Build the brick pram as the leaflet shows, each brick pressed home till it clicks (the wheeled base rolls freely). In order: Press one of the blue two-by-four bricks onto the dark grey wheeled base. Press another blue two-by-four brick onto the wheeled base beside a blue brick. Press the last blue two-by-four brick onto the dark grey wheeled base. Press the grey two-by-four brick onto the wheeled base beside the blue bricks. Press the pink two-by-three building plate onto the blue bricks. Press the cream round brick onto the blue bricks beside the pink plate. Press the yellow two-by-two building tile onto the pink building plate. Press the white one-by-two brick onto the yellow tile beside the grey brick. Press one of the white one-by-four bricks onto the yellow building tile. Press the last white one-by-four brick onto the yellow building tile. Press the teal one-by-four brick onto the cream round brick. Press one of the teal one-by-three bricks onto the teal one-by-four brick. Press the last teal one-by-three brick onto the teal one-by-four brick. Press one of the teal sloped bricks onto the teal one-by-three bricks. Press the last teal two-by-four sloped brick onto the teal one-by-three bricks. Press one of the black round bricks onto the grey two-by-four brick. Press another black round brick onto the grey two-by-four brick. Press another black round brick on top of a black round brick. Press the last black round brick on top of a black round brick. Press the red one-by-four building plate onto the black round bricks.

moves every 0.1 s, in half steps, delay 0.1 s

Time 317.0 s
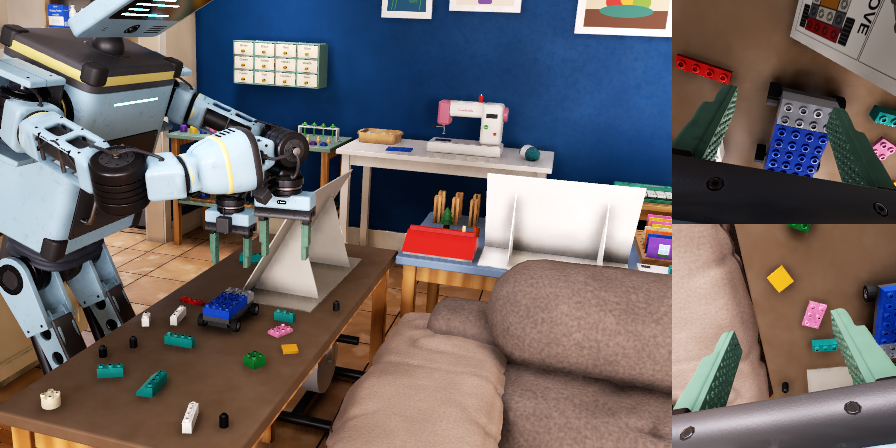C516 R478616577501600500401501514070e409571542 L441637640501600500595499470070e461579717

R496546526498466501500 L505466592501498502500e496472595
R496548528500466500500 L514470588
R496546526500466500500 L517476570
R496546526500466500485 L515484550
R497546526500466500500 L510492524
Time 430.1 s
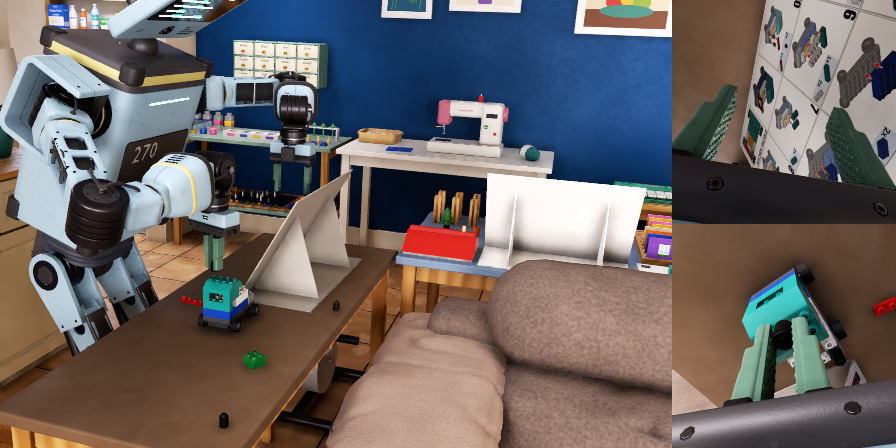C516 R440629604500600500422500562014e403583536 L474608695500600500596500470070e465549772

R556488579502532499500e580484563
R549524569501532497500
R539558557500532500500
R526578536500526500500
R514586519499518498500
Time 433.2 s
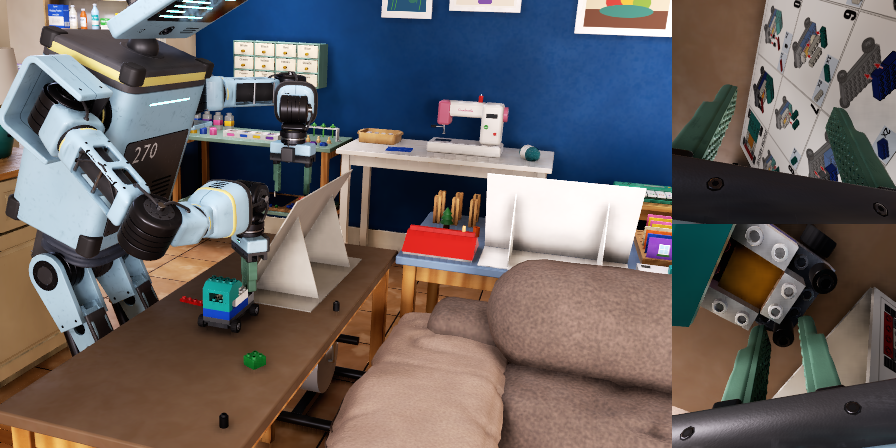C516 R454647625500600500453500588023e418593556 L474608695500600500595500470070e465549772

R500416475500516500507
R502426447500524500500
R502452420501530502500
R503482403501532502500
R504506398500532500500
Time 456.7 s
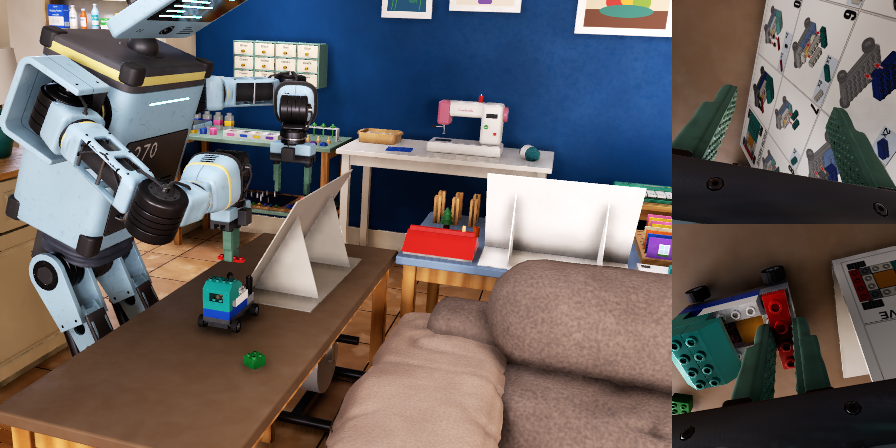C516 R447634627500600500529500596014e421585553 L474608695500600500596500470070e465549772

R504530499
R500510500
hold
R500500500
hold
R500504500500498500500
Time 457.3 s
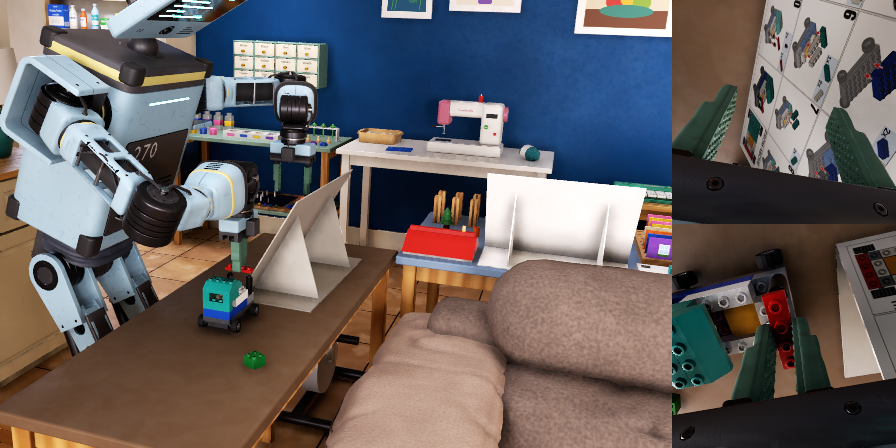C516 R448639626500600500529500596014e420587554 L474608695500600500596500470070e465549772

R502508499
R502508499
R500508500
R500510500
R500508500
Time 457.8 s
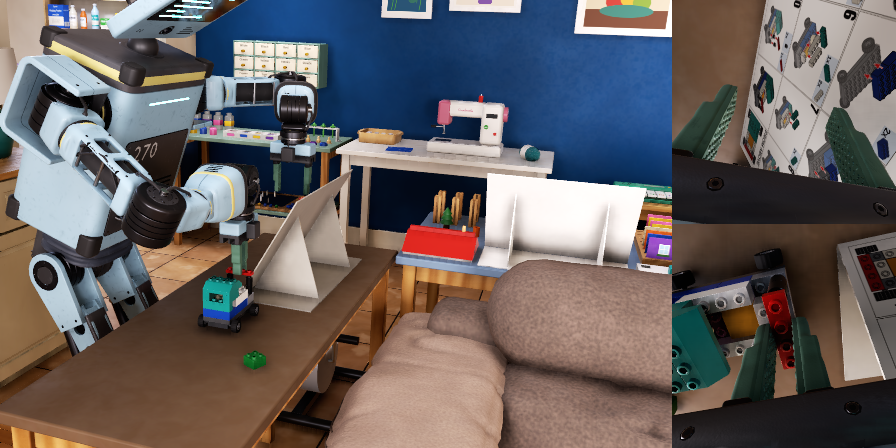C516 R448641626500600500528500596014e420588554 L474608695500600500596500470070e465549772

R500504500
hold
hold
R500500500
R500496500
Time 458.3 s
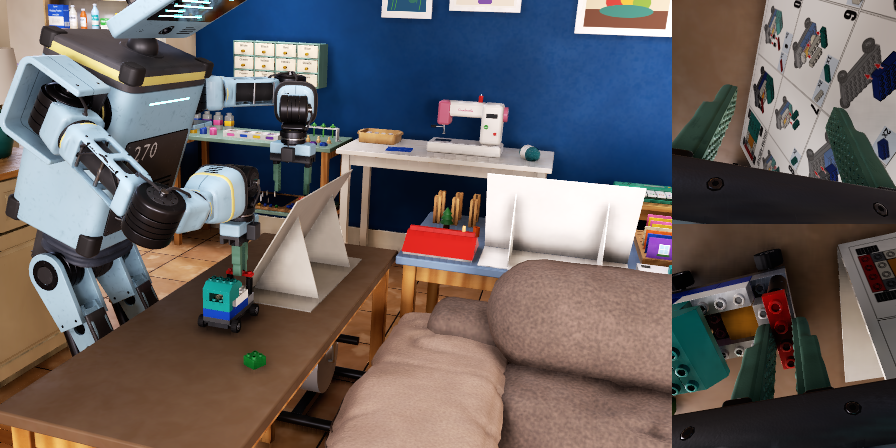C516 R448641626500600500528500596014e420588554 L474608695500600500596500470070e465549772

R498496501
hold
R500504500
R500508500
hold
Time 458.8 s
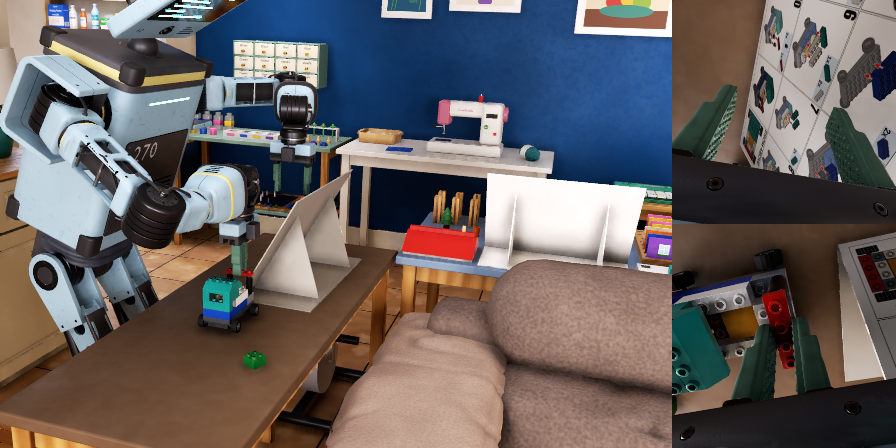C516 R448641626500600500528500596014e420588554 L474608695500600500596500470070e465549772

hold
hold
R500508500
R500514500
R500514500
hold
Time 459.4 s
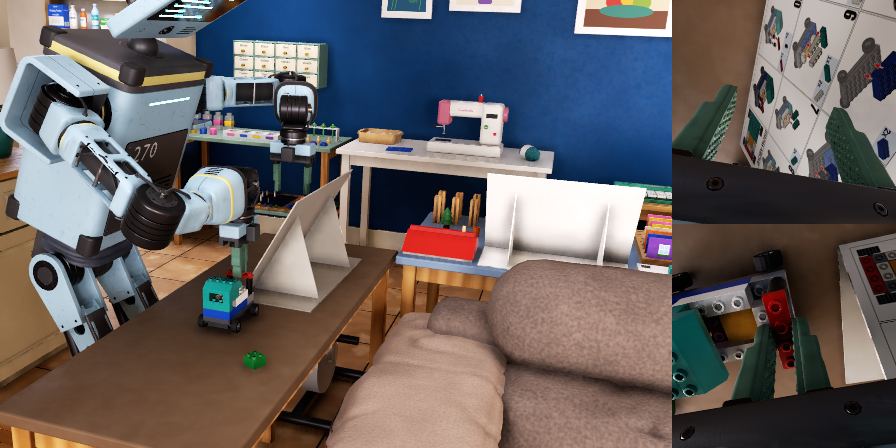C516 R448642626501600500528500596015e419588554 L474608695500600500596500470070e465549772

hold
hold
R499504498
R499500498501502502510
R500498500500502500508
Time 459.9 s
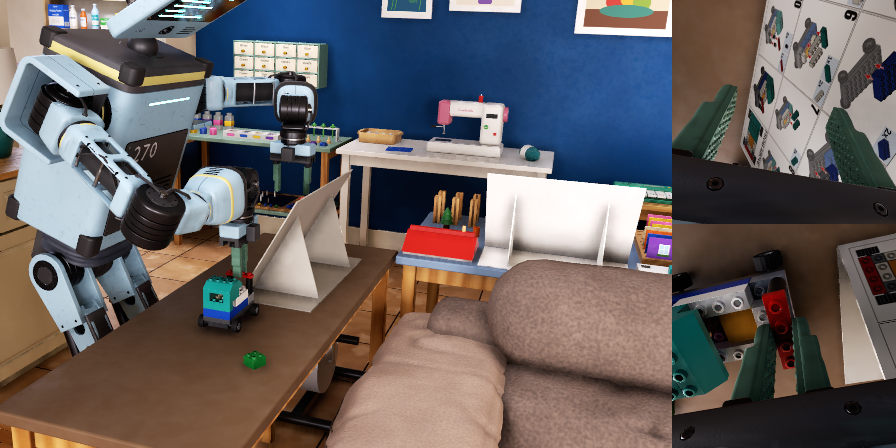C516 R448642626501600500528500596015e419589554 L474608695500600500596500470070e465549772

R500498500500500500500
hold
R500496500
R501478502
R499458509
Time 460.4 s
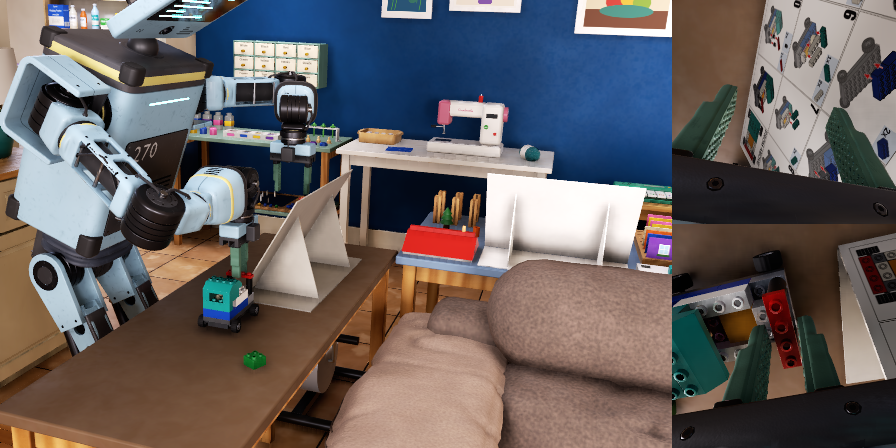C516 R448641626500600500528500596023e420588554 L474608695500600500596500470070e465549772

R490452537e529482525
R481456567500500500537
R476458585e553480567
R476458591e557470574
R478460589e554460577
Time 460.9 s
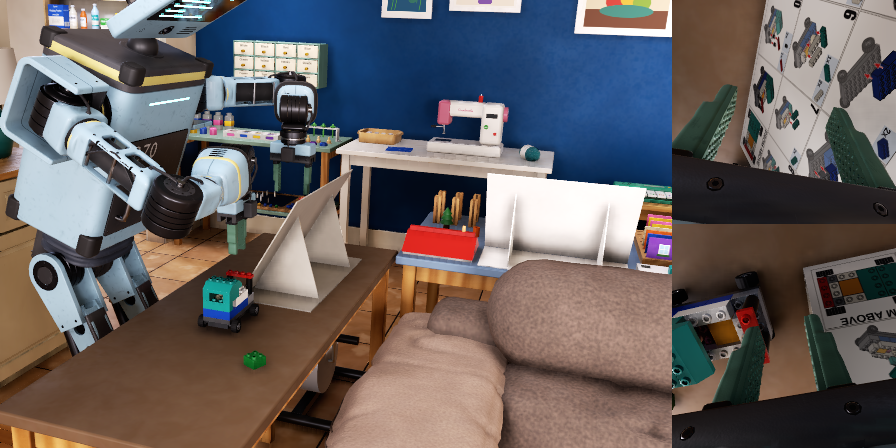C516 R444630639500600500528500596039e428584563 L474608695500600500596500470070e465549772

R478464582e545458576
R482470569e531470566
R486478550
R491490526
hold
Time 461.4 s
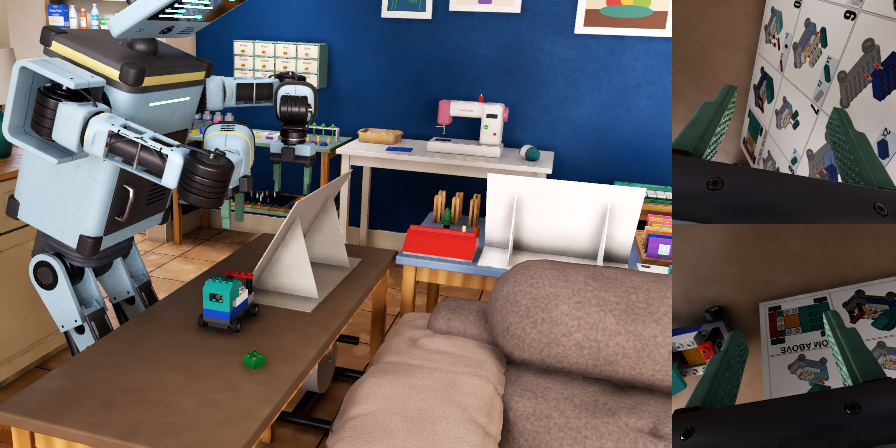C516 R439621659500600500528500596060e439576582 L474608696500600500596500470070e465549772

R500500500
hold
hold
hold
hold
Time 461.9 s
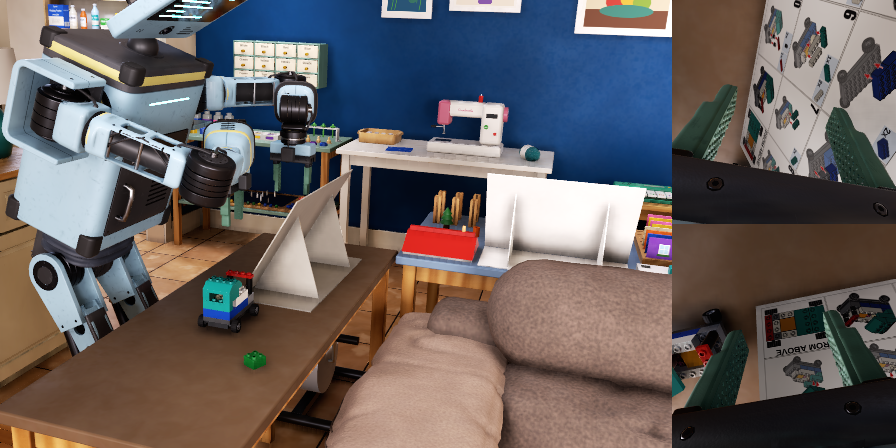C516 R439620660500600500528500596060e439576583 L474608695500600500596500470070e465549772

hold
hold
hold
hold
hold
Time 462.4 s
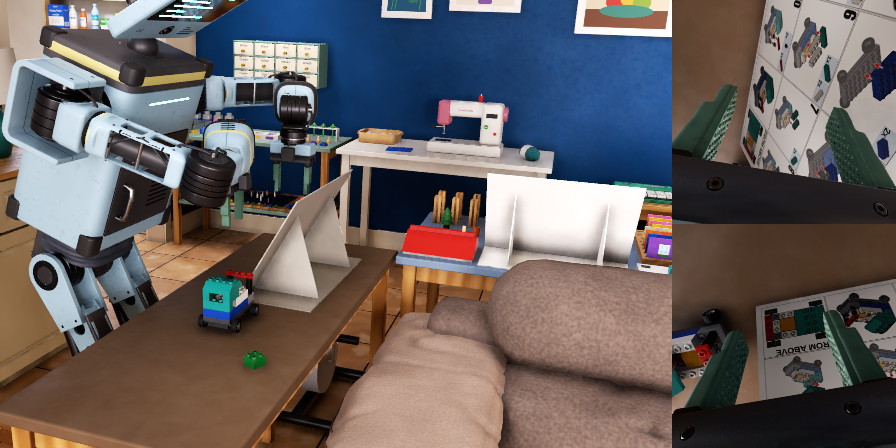C516 R439620660500600500528500596060e439576583 L474608695500600500596500470070e465549772

done
